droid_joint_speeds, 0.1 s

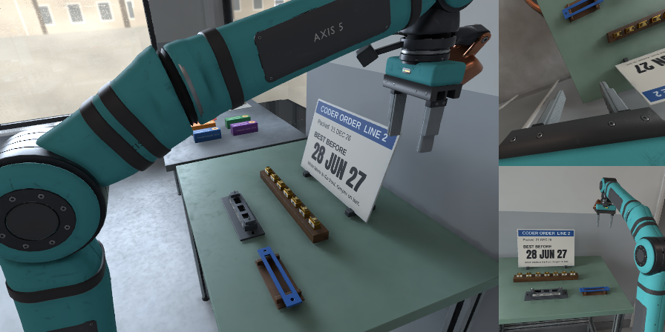R joints -9 3 72 0 105 10, 656 92 328, 0 0 -100, 1 100 0, 65. Camera 316 -306 524, 15 88 -45, 98 -21 -7

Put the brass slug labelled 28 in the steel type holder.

[-0.20, -0.11, 0.33, 0.00, -0.21, 1.00, 0.67]
